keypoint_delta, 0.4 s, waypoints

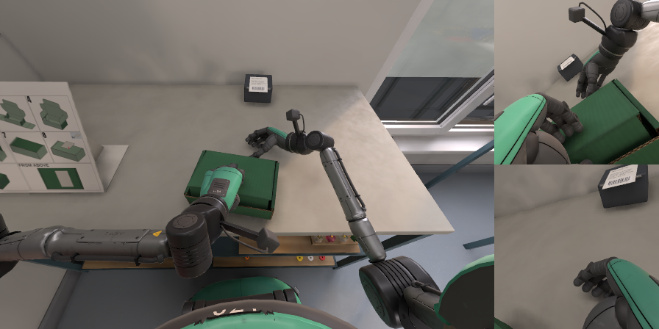R 18 458 412, -82 55 -13, -5 16 99, 76, tips 15 0 124, 21 91 126, 4 91 125, -13 91 122, -27 89 109. L -21 406 221, 10 94 33, -16 34 -93, 37, tips 14 -22 124, 21 -72 125, 4 -76 125, -12 -72 122, -27 -72 109. Base. Head -6 46. Camera 1282, 1 80 60, 100 -1 0

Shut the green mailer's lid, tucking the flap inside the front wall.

R500500500500500504500498495t500502500i500501500m500500500r500500500l499503498 L497522483498504490501498509t501509500i500495500m500496500r500493500l500492500 B500500500 E501500
